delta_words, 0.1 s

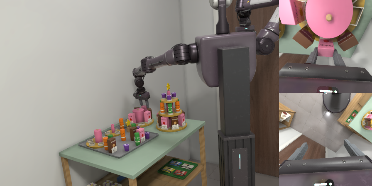R 679 208 1918, 0 100 0, -100 0 -1, 110. L -21 629 2140, 12 98 16, -80 0 61, 43. Base. Camera 730, -2 23 97, 99 10 0

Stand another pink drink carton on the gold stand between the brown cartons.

R right 0 L left 1 down 5 close 4 B500500500
